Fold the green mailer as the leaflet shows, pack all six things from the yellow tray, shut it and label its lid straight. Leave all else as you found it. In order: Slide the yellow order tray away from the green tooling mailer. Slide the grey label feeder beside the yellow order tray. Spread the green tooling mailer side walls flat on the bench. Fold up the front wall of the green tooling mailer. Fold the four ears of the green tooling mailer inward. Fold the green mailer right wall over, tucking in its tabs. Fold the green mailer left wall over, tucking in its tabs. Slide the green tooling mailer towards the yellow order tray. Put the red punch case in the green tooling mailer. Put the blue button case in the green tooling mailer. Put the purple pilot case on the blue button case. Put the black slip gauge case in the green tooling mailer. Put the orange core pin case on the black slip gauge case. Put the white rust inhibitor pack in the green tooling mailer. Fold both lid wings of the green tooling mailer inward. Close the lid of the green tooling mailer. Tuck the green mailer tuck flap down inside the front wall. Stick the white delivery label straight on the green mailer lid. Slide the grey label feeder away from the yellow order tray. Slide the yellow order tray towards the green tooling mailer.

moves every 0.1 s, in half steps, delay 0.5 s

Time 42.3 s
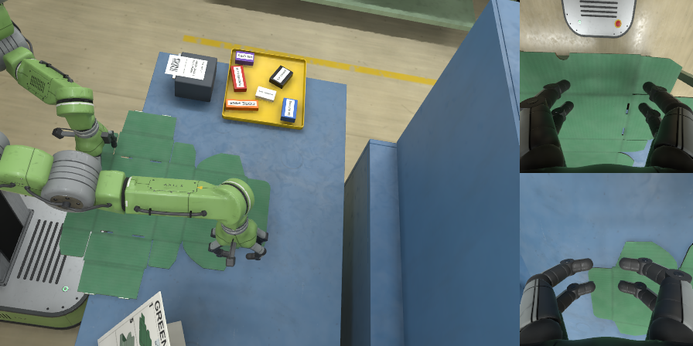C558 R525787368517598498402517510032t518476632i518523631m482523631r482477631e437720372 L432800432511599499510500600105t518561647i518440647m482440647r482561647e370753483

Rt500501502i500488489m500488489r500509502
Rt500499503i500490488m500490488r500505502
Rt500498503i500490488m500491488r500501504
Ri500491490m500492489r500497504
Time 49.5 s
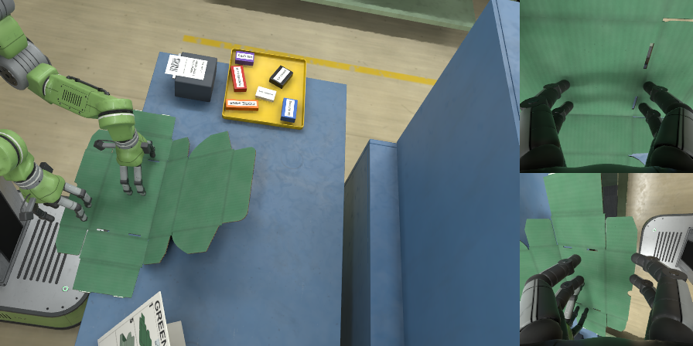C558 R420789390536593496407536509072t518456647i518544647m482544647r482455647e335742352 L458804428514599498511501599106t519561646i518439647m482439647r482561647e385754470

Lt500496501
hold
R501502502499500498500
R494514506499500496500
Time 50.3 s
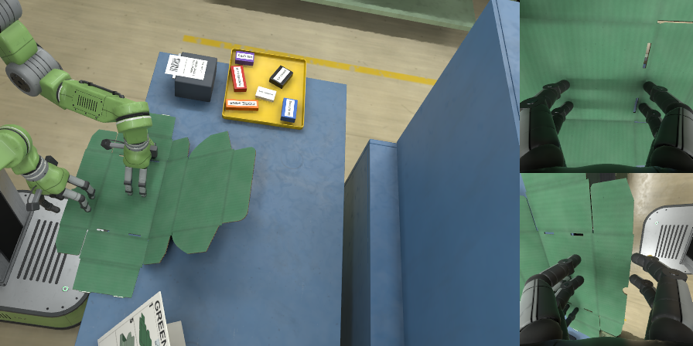C558 R420797399537593496408537509072t518456647i518544647m482544647r482455647e343745347 L459805428502600499510500599106t519561647i518439646m482439647r482561646e392754467

R532504495 Li500500501
R532474495500500500500
R527452497500500506500 Lt500496501
R530442496501500515500m500499500
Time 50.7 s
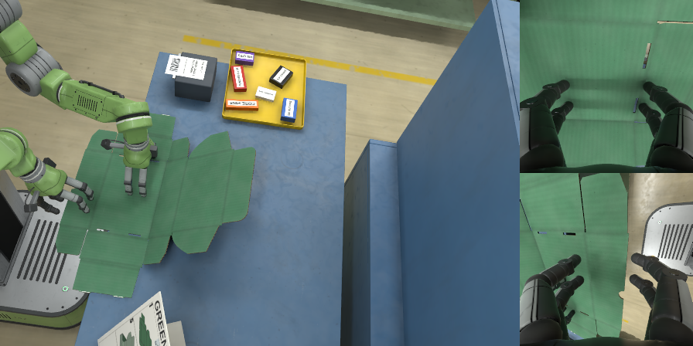C558 R418803401541591495409541510072t518456647i518544647m482544647r482455647e345745343 L459805428502600499510500599106t519561647i518439646m482439647r482561647e392754467

R540440495503500522500m500497500
R555450494504500530500m500495500
R568464494504500537500i500495500m500494500
R576480493505500539500i500494500m500493500e617514583 Le491502505
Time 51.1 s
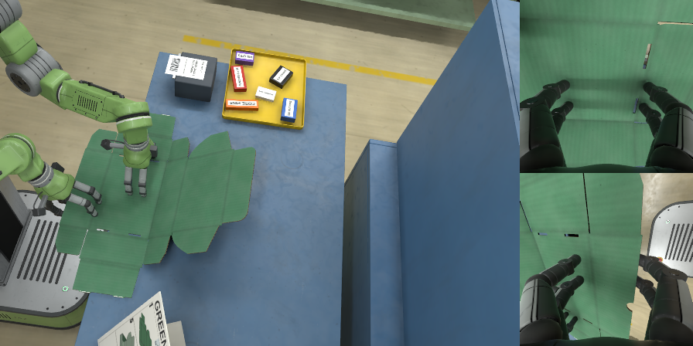C558 R423805400543590495411543511073t518456647i518545647m482545647r482455647e344746347 L458805428502600499509500600106t518561647i518439647m482439647r482561647e392754467

R576494493506500536500i500493500
R561508494505500534500i500493500m500492500 Lt501497501i500501501
R535518497504500530500i500493500m500492500
R498524501502500525500i500493500m500492500
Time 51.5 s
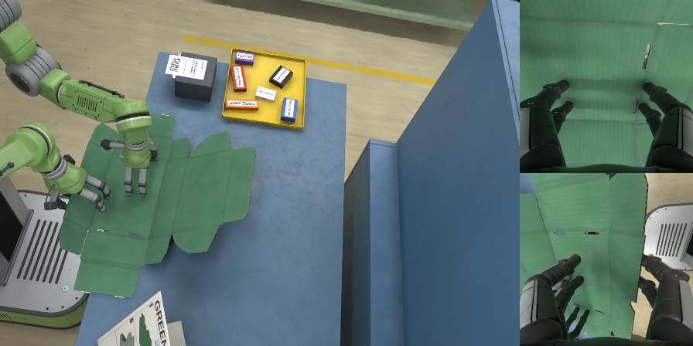C558 R430794399529596496405529511076t518456647i518548647m482548646r482455647e348749361 L458805428502600499509500600106t518561647i518439647m482439647r482561647e392754467

R472530503503500520500 Li500502500
R470534504502500512500i500495500
R482534504
R494532502501500502500i500497500 Li500502501r500499500
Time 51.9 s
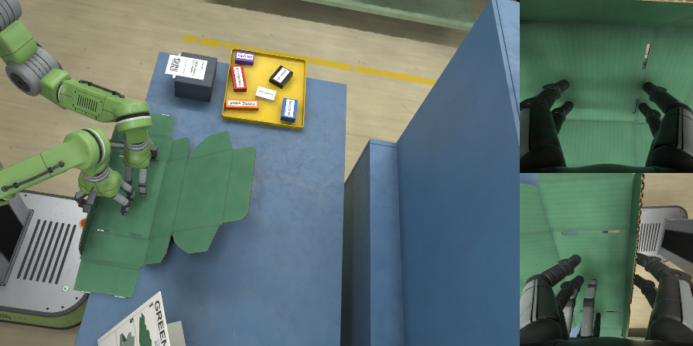C558 R443793398502600500401502512075t518456647i518546646m482547646r482455647e371749375 L458805428502600500509500600106t518561647i518438647m482439647r482561647e392754467

R501528502i500498500m500497500 Lt500497500
R502524499i500499500
R500520500m500499501
R497520499i500499500
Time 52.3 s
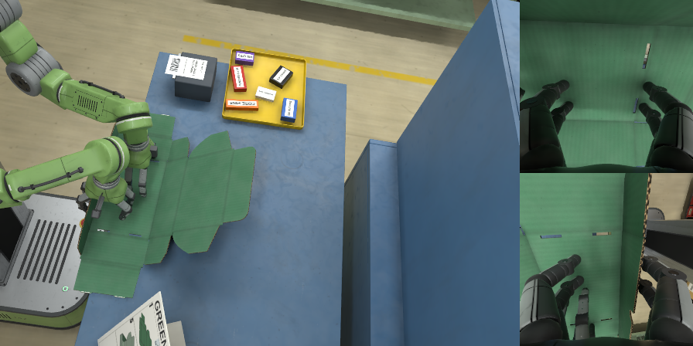C558 R439799398487599502402487511071t518456647i518542646m482542646r482455647e375749376 L459805428502600500510500600106t519561647i518439646m482439647r482561647e392754467

Rt500498500i500500501 Li500503502
R497520499499500504500m500498500r500497501
Rm500498500
Rt500497501i500499500r500496501
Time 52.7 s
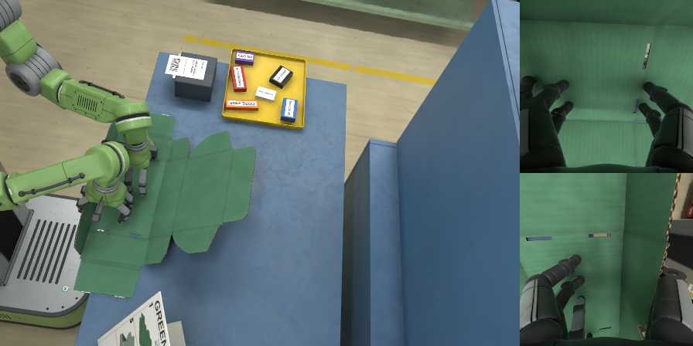C558 R439803399487599502402486511069t519456647i518542646m482542646r482457646e374751376 L459805428502600500510500600106t518561647i518439646m482439646r482561647e392754467

R496518499t500496501i500499500m500499500r500495501 L492518503t500495501i500504501m500503500r500496500
L492504503t500491500i500509500m500509500r500491500
Rt500495501r500494502 L491486505502504499500t500488500i500512500m500512500r500487500
Rm500499500 L492462520501514496500t500490500i500512500m500512500r500487500
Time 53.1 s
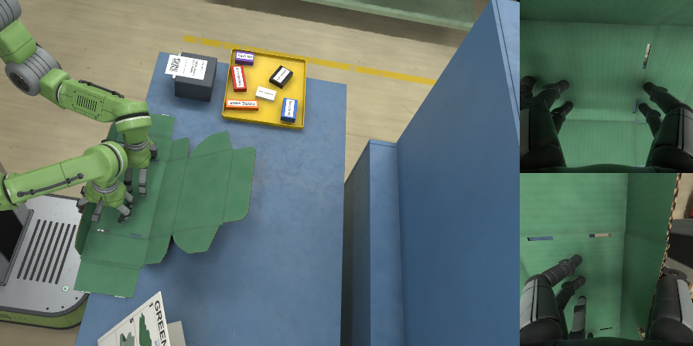C558 R439804399489599502401488512070t519458646i518544647m482543647r482458646e374751376 L458805428502600499509500600106t518561646i518438646m482439647r482561646e392754467

Rm500500501r500493502 L491444541501528496500t500495500i500512498m500512495r500487495
Rt500494500m500500501r500492501 L483446567502546493500t500497500i500512493m500512491r500487490
Ri500500499m500499500 L478456584504560488500t500496500i500513488m500513485r500487485
Rt500494500m500499499r500492501 L469468584507572489500t500493495i500511486m500505493r500496493
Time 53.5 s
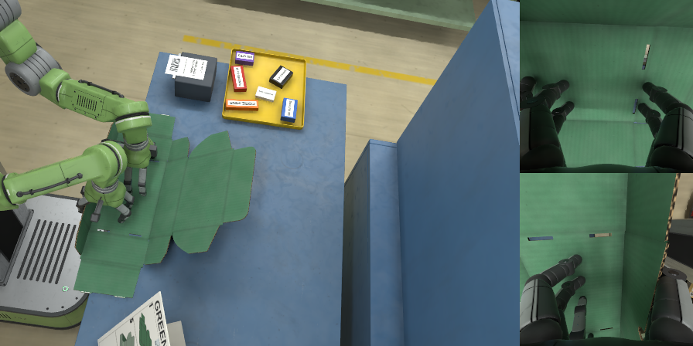C558 R439804399489599502401489512070t519458646i518544647m482543647r482458646e373751376 L458805429501600500509500600102t518558647i518440647m482443646r482558646e391754467

Rr500491501 L464476574509580490500t500491492i500504493m500504493r500497494
Rt500494500 L457482561510586492500t500491489i500503496m500502497
L452488552513588494500t500495493
Rr500491501 L453494548515588493500t500497495
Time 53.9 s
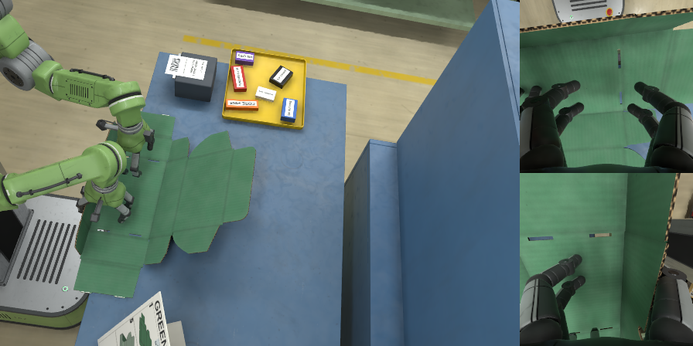C558 R439804399489599502401489512070t519457647i518544647m482544647r482458646e373751376 L455795437506600499529499596075t518548646i518457644m482460642r482539642e385752471

Ri500500501 L457502542513584494500t500497496i500500499
Rm500500501r500490501 L475522525511570494500t500494497i500505498m500506498r500494498
Ri500500501 L497542509509554497500t500488498i500518493m500518493r500482493
Rt499497501 L518548498506538500500t500500498i500499500m500499500r500501500
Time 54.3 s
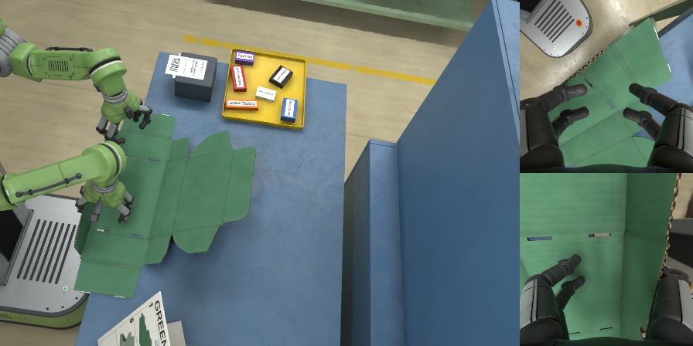C558 R439804399489599502401489512072t519456646i518544646m482544646r482457646e373751376 L447789453513599498576491565054t518537638i518467632m482468631r482532631e369749477

Rt500499501i500497500m500497500r500497501 L536542494504524501500
Rt500506500i500490499m500490499r500508500 L548524492502512499500
Rr500509499 L555504488t500502500
Rt500506500i500492500m500492500 L557492474m500498501
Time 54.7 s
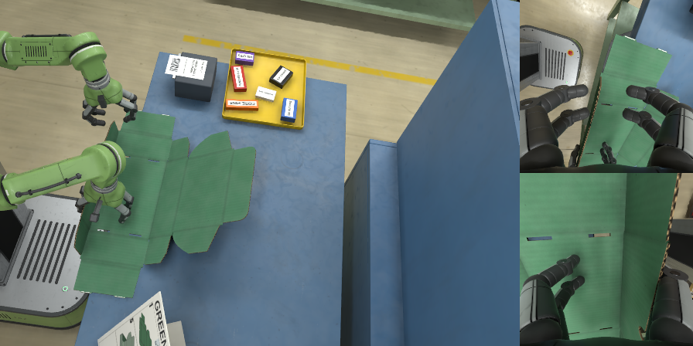C558 R439804399490599502401489512074t519454646i518545647m482544646r482457646e373751376 L438790461517598498598483510047t518532632i518469630m482470630r482531630e355745479

Rt500505500i500492500m500492500r500508499 L551492457
Rt500506500i500491499m500490499r500506498 L537494441
Rt500505500i500493499m500493499r500502499 L522494427m500502499
Rt500503501i500496500m500496500r500498501 L500496424
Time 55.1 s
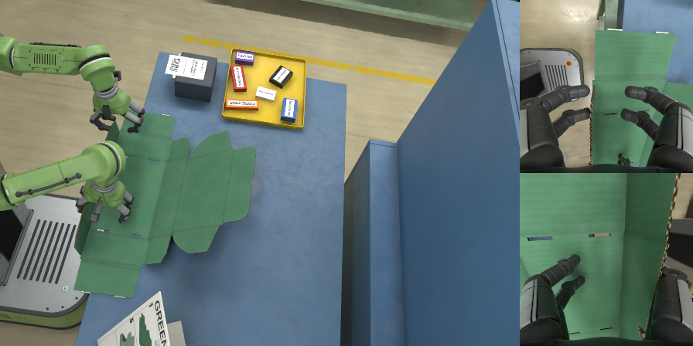C558 R439804399490599502401490512071t518456647i518542646m482543646r482458646e373751376 L444798460517599498598483489046t518531630i518470630m482470630r482530630e359748478

Rt500502501i500498500m500498500r500495501 L480500429m500503499
R496516499t500501501i500499500m500498500r500494501 L471504446
Ri500499500m500499500r500495500 L478502472
Rt500500501i500500501m500499500r500496500 L503492508m500497500
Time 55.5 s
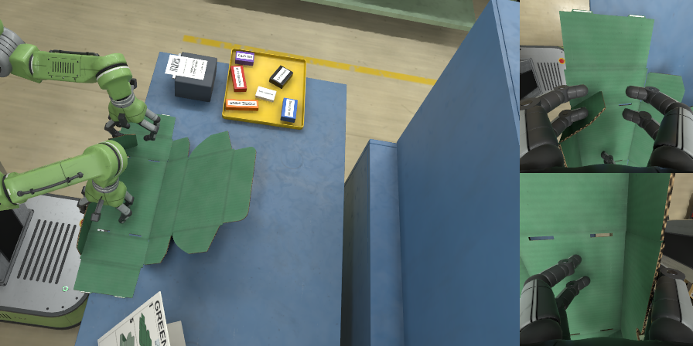C558 R440804399489599501401489512067t519457646i518540646m482540646r482467645e373751376 L454797452517598498598483489047t518532630i518469630m482466631r482531630e372750476

L528480539501500502500m500495501
Rt500499501m500499501r500498500 L541470566501500504500m500495501
Rr500498500 L542472581502500506500
Ri500500499 L550494578502500506500m500499500
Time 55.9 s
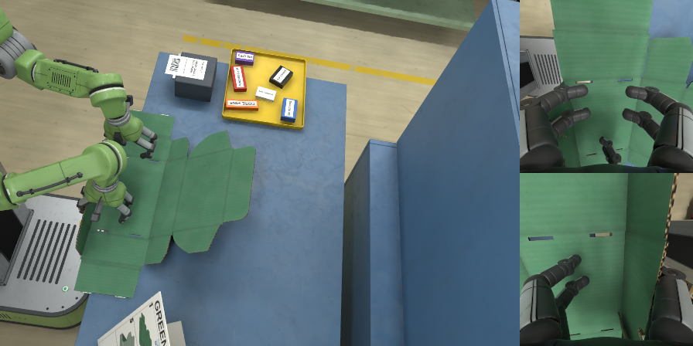C558 R439804399490599501401490511069t519456646i518541646m482542646r482464645e373751376 L452796438518598498598482489047t518532630i518469630m482471630r482531630e376750476

Rm500499500 L563516567503500508500m500501500
L575536559503498508500
L581544551503498508500
Rr500499500 L568540540502500506500
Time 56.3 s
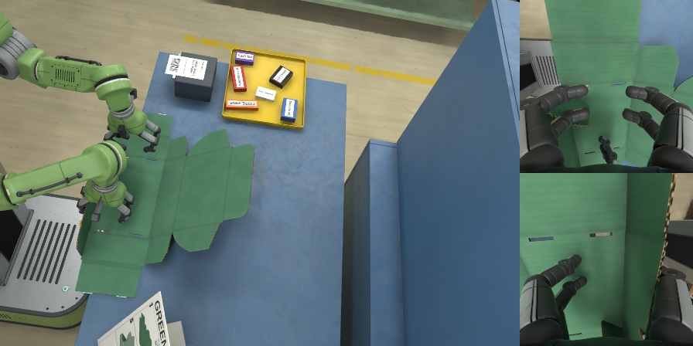C558 R439804398490599501401490511069t519457646i518543647m482544646r482461645e373751376 L456792445516599498598484489047t518532630i518469630m482468630r482531630e377749474

L550528530
L526514514
L508504504502500499500
L500500500
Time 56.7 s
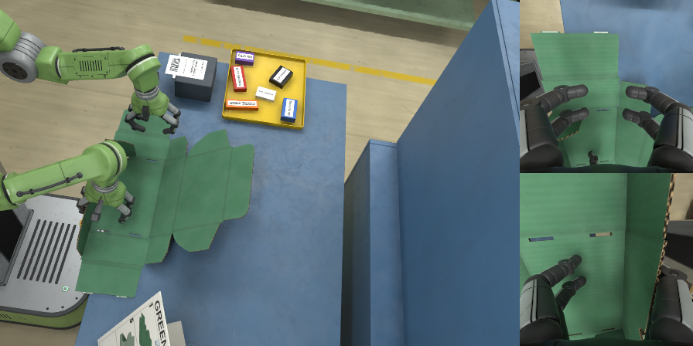C558 R439804398490599501401490511070t518457646i518543646m482544647r482460645e373751376 L468794460510599498599490489047t518532630i518468630m482468631r482531630e388749472

hold
hold
hold
L504502499
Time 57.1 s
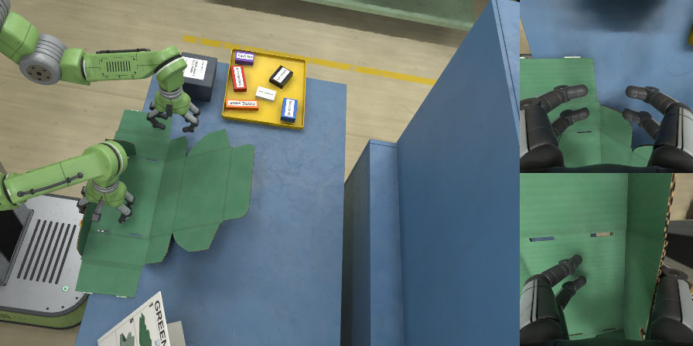C558 R440804398490599501401490511069t519458646i518543646m482544647r482460645e373751376 L479800467507600499599493489047t518532630i518468630m482468631r482531630e398748472

hold
hold
hold
L506512500500498500500
L511526496500496500500
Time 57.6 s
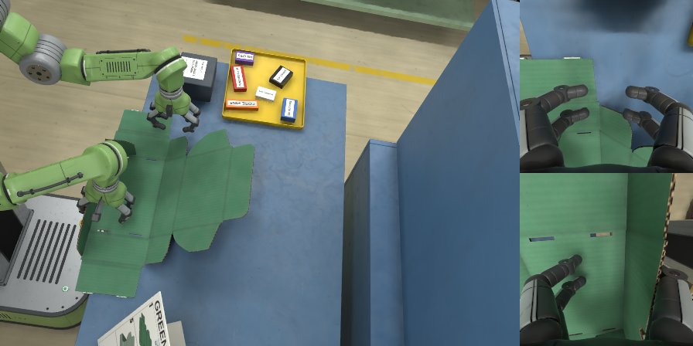C558 R440804398490599501401490511070t519458646i518543646m482544647r482459645e373751376 L479800467507600499599493489047t518532630i518468630m482468631r482531630e398748472

L511528482501496502500
L506520466501494502500
L490504457498482501500
L479488456497468497500
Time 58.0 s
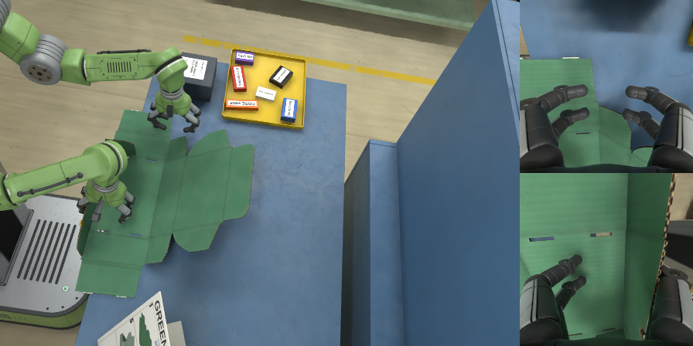C558 R440804398490599501401490511070t519458646i518543646m482544647r482459645e373751376 L479801467507600499599493489047t518532630i518468630m482468631r482531630e399748472

L466478463494446496500
L460476469492428496500
L462480469490418495500
L468486467490414495500r500499500
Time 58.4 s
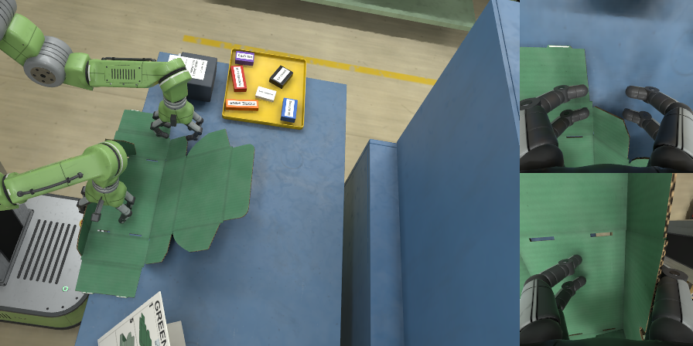C558 R440804398490599501401490511069t519458646i518543646m482544647r482459645e373751376 L481806462506600500600494494047t518532630i518468630m482468631r482531630e401749471

L473488465490414495500
L475488462488412496500
L476490462486412496500
L480492460484418497500t500496500r500497499
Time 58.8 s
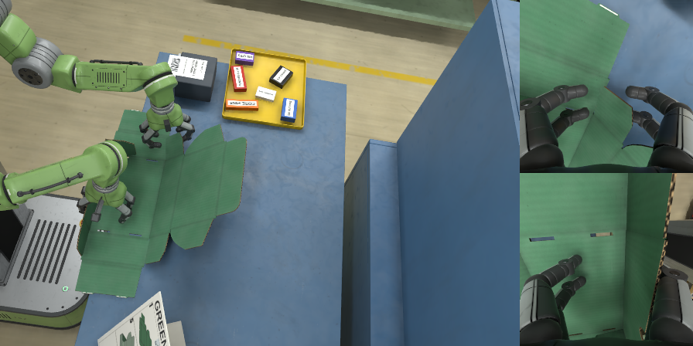C558 R440804398490599501401490511069t519458646i518543646m482544647r482459645e373751376 L474801454510600499593491537047t518532630i518468630m482468631r482533631e394750470

L486494465487434498500
L491496473489452499500t500495500
L497500486494474500500t500496501
Lr500501500
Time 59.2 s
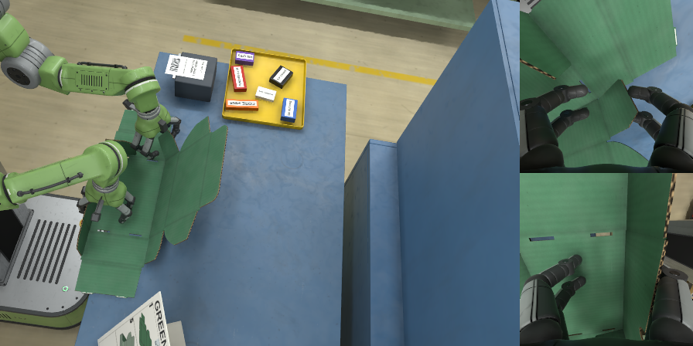C558 R440804399490599501401490512070t519458646i518543646m482544647r482459645e373751376 L468798447515599499551493585051t518535630i518468630m482468631r482533631e388752471

Lt500501500
hold
hold
Lt500501500r500499500
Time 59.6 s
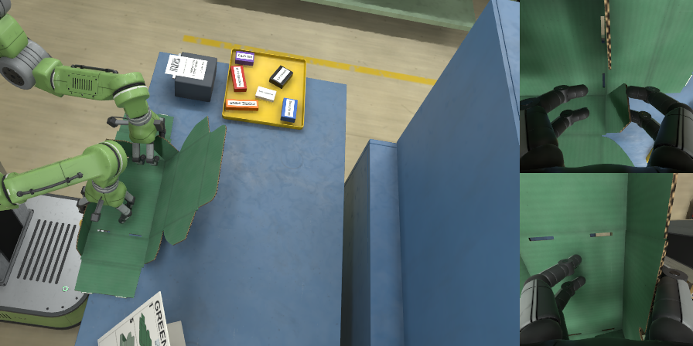C558 R440804399490599501401490512070t519457646i518543646m482544647r482459645e373751376 L465796441518598499510500600047t518531630i518468630m482468631r482531630e386753471

L497502499
L489504498500502500500
L482506498500504500500r500498500
hold
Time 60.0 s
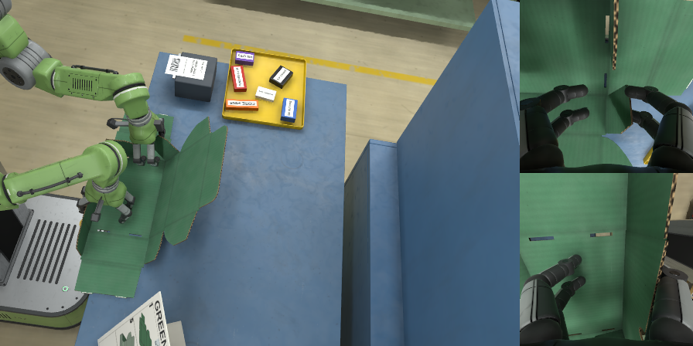C558 R440804399490599501401490512070t519457646i518543646m482544647r482459645e373751376 L465797441518598498508500600047t518531630i518468630m482468631r482533630e386753471

hold
hold
Lm500506503r500493504
Lm500508504
Lm500508504r500492504
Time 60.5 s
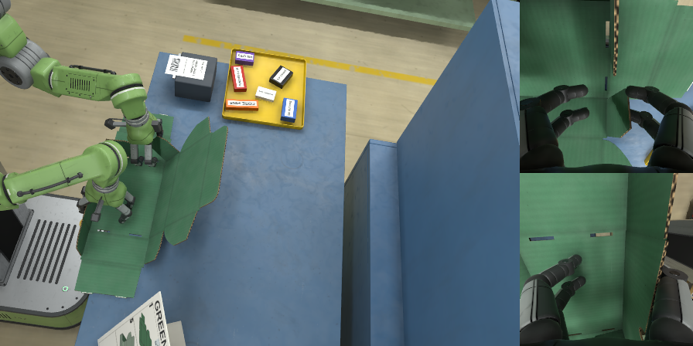C558 R440804398490599501401490512070t519457646i518543646m482544647r482459645e373751376 L463797441517598498510500600047t518532630i518468630m482468631r482533631e384754472

Lm500513497r500492503
Lm500515495r500492503
Lm500514495r500484493
Lm500512496r500485492
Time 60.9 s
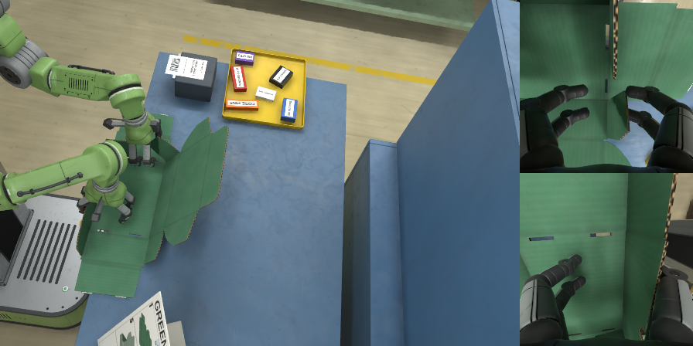C558 R440804398490599501401490512070t519457646i518543646m482544647r482459645e373751376 L463797441518598498510500599047t518532631i518468630m482468631r482532631e384754472

Lm500512496
Lm500511496
Lm500511495
Lm500511494
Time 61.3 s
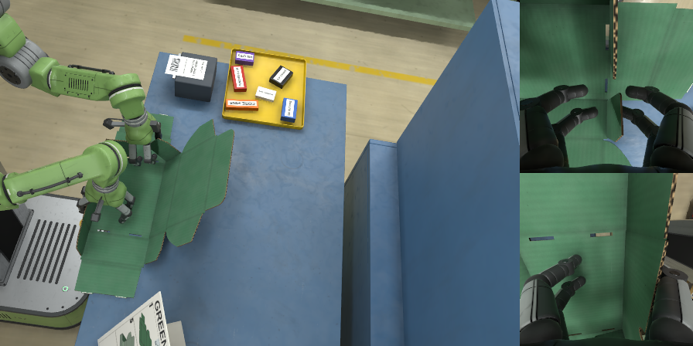C558 R440804399490599501401490512070t519457646i518543646m482544647r482459645e373751376 L463797441518598498510500599047t518532631i518468630m482483632r482523637e384754472

Lm500511494
Lr500494498
Lm500509494
Lm500508494
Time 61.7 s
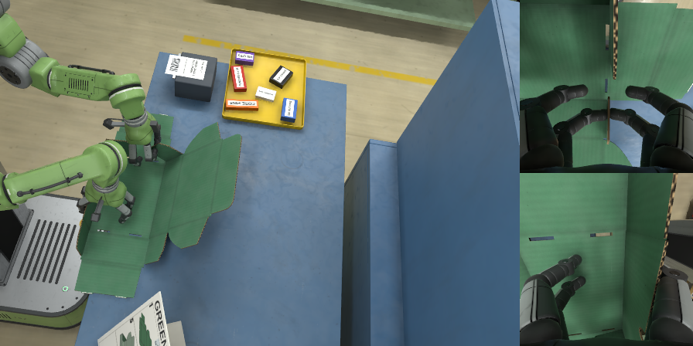C558 R440804399490599501401490512070t519457646i518543646m482544647r482459645e373751376 L463797441518598498510500599047t518532631i518468630m482496628r482512631e384754472

L498502501r500492497
R494516500503500509500 L492506501501502504500
L482512502502506506500
R496514499502500512500 L472524499503510508500
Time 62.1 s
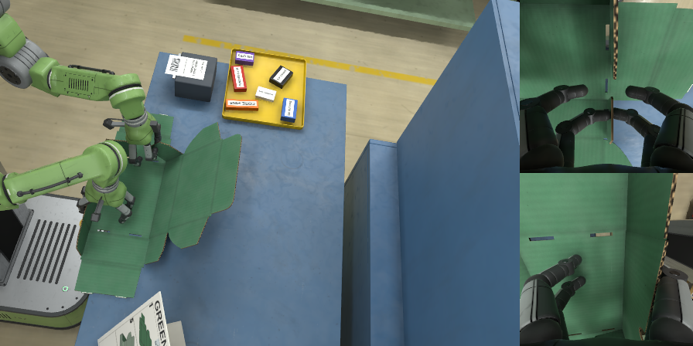C558 R440804398490599501401490512070t519457646i518543646m482544647r482459645e373751376 L463797441518598498510500599047t518532631i518468630m482499628r482514632e384754472

R496514499503500514500 L467532496503512509500
R496514499503500516500 L471534495503512509500
R496514499503500516500 L478530492503510508500
L487522494502506506500
R494516500504500511500
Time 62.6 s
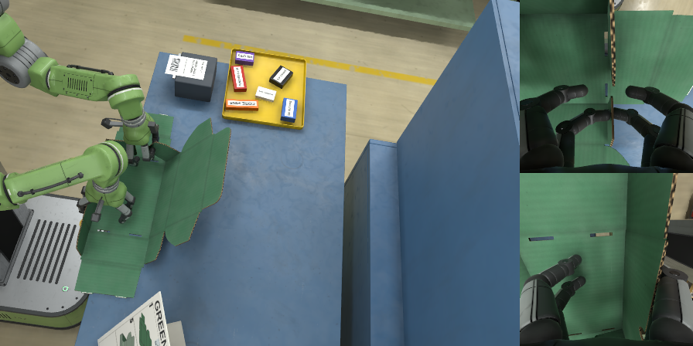C558 R440804399489599501401489512070t519457646i518543646m482544647r482459645e374751376 L460799441515599498513500599047t518532631i518468630m482500627r482515632e383754472

hold
R493516498 L499502498
hold
hold
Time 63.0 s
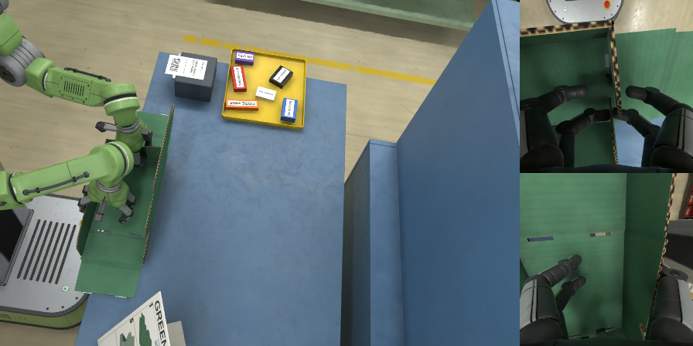C558 R440804399484599501402484512070t519457646i518544646m482545647r482459645e376750377 L455805440510600499521499598047t518532631i518468630m482500628r482515632e380754473

Lt500503508i500508504
Lt500485505
Lt500487507i500510501
Lt500477498i500514497
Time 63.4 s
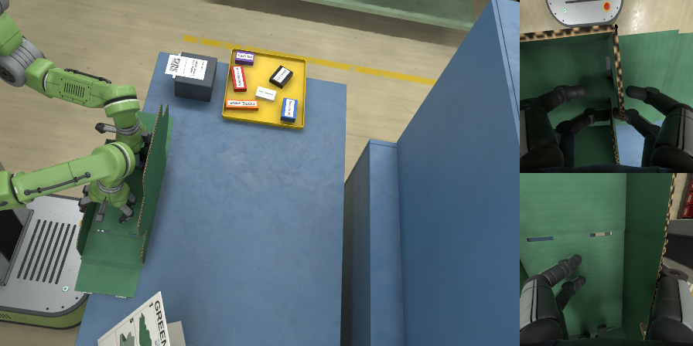C558 R440803398483599501402483512070t519457646i518544646m482545647r482459645e377750377 L455806440509600500521499598047t518532631i518468630m482500628r482516632e380754473

Lt500473490i500514496
Lt500473487i500513496
Lt500476486i500512496
Lt500477482i500513495
Lt500477481
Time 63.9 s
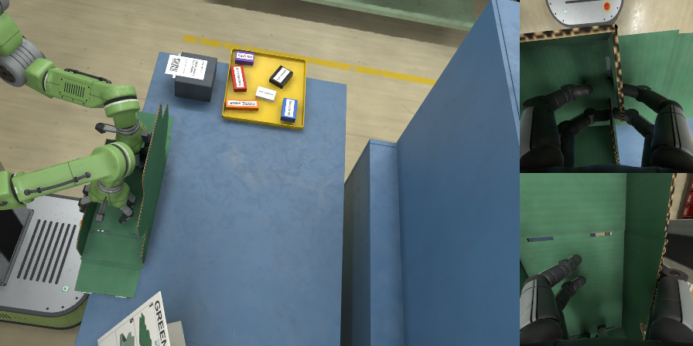C558 R440803399483599501402483512070t519457646i518544646m482545647r482459645e377750377 L455806440509600499521499598030t518522637i518476634m482500628r482516632e380754473

Lt500477481i500516493
hold
L501500496500500500500
hold
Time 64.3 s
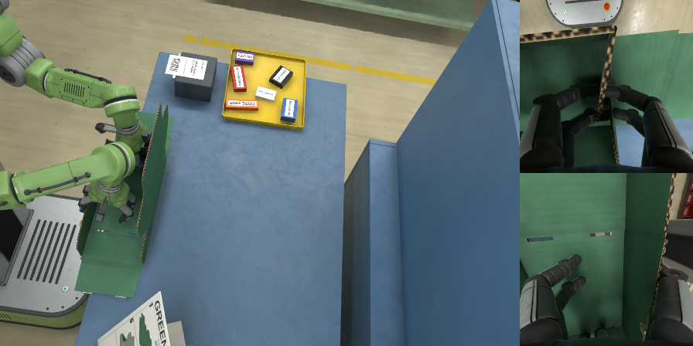C558 R440803399483599501402483512070t519457646i518544646m482545647r482459645e377750377 L455806440509600500521499598000t518499632i518484632m482500628r482515632e380754473

Rt500497501i500500501m500499500r500498501 L501502496
R491514499t500488503i500509502m500508502r500489503 L501506496
R491512499t500478503i500522502m500522502r500476503 L499512496
R491512499t500472501i500528500m500527500r500473502 L499520496
